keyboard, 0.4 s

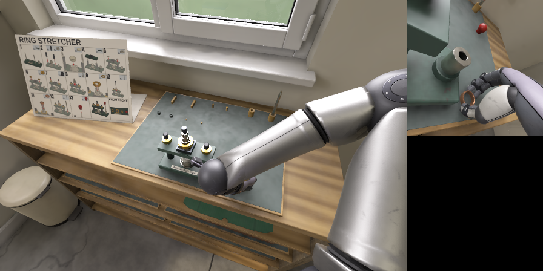R 99 514 250, 0 100 0, 84 0 53, 21, tips 12 23 104, 20 57 105, 5 56 105, -8 34 50. Base. Head -12 49. Camera 1337, 0 75 66, 100 0 0

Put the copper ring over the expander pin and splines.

> a3 r32 w2 x15 ring 0 1 -1
